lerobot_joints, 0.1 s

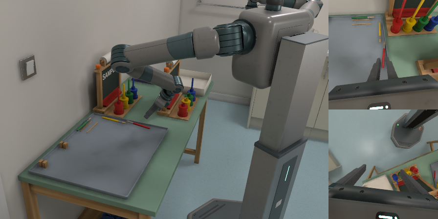R joints 105 75 -92 131 -79 97 -123, 423 -385 1190, 1 0 -100, 0 100 0, 128. L joints 72 38 -125 122 19 -84 -36, 520 248 851, 53 22 -82, 54 -83 13, 20. Torso joints 851. Base. Camera -676 1199 1671, 66 -59 -46, -64 -76 6
{"right_j1.pos": 104.9, "right_j2.pos": 74.9, "right_j3.pos": -91.5, "right_j4.pos": 131.1, "right_j5.pos": -79.1, "right_j6.pos": 97.0, "right_j7.pos": -123.1, "right_grip.pos": 100, "left_j1.pos": 71.9, "left_j2.pos": 37.8, "left_j3.pos": -124.9, "left_j4.pos": 122.1, "left_j5.pos": 19.3, "left_j6.pos": -83.8, "left_j7.pos": -36.0, "left_grip.pos": 15, "t1.pos": 850.8, "forward.pos": 0.0, "left.pos": 0.0, "turn_left.pos": 0.0}

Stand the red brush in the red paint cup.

{"right_j1.pos": 104.9, "right_j2.pos": 74.9, "right_j3.pos": -91.6, "right_j4.pos": 131.2, "right_j5.pos": -79.1, "right_j6.pos": 96.9, "right_j7.pos": -123.1, "right_grip.pos": 100, "left_j1.pos": 68.9, "left_j2.pos": 36.0, "left_j3.pos": -126.3, "left_j4.pos": 121.3, "left_j5.pos": 13.0, "left_j6.pos": -87.7, "left_j7.pos": -45.8, "left_grip.pos": 15, "t1.pos": 851.4, "forward.pos": 0.0, "left.pos": 0.0, "turn_left.pos": 0.0}
